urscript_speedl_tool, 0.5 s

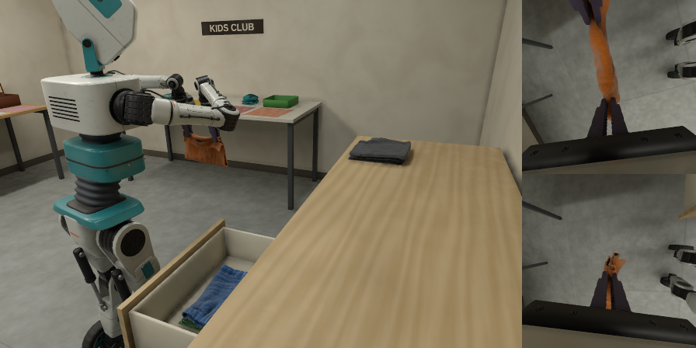R -217 448 1614, 12 98 18, -60 21 -77, 9. L -362 450 1717, 12 98 17, -59 21 -78, 9. Base. Camera 1436, -1 36 93, 100 3 0

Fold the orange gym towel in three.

speedl(in_tool([-0.001, 0.001, 0.000, -0.01, 0.01, 0.00]), a=5) # right
rq_move(243) # right
speedl(in_tool([0.000, 0.000, 0.000, 0.00, 0.00, 0.00]), a=5) # left
rq_move(240) # left
set_base([-0.050, 0.000, -0.015])
